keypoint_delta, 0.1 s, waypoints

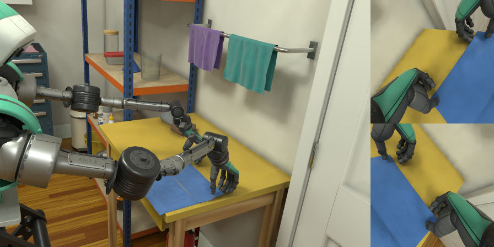R 158 633 967, -12 99 -12, 67 17 72, 26, tips 15 27 124, 21 69 125, 4 69 125, -13 70 122, -29 69 110. L 72 630 1158, -16 99 -2, -98 -16 -12, 25, tips 15 -28 124, 21 -69 125, 4 -68 125, -12 -66 122, -28 -68 110. Base. Camera 1515, 3 38 92, 100 -7 0

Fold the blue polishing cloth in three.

R502499501493499495511502513t500492500i500505500m500505500r500504499l501507499 L503499501489499500513502503t500507501i500495500m500495500r500492500l501491500 B500500500
